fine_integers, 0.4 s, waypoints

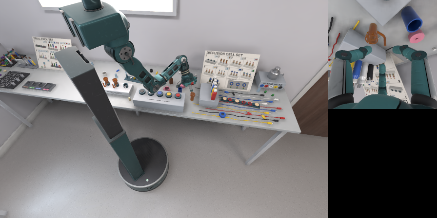R 542 -56 133, 41 -3 -91, 53 82 21, 56, tips 0 -37 152, 31 18 152, -32 18 152. Base. Camera -168 -629 986, 37 49 -79, 77 -64 -3
54163,-5580,13265,8199,26021,1380,5609,0,-3651,15210,3131,1808,15246,-3151,1819,15221,0,0,0

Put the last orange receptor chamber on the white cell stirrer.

53992,-8295,11065,10295,27940,443,5577,0,-3659,15208,3127,1832,15240,-3147,1843,15215,2,0,0
